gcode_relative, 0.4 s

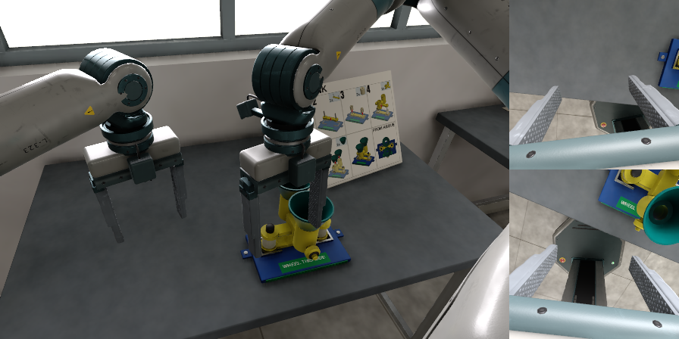R 375 -22 226, -12 0 -99, -8 -100 1, 110. L 544 145 206, 0 -1 -100, -7 -100 1, 102. Camera 116 246 638, 63 -48 -61, -59 -81 3

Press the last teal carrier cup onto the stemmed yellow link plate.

T1 G91 G1 X-28.7 Y56.9 Z-15.1 A-0.4 B-4.9 C0.0 S109.6
T2 G91 G1 X-0.3 Y0.9 Z0.0
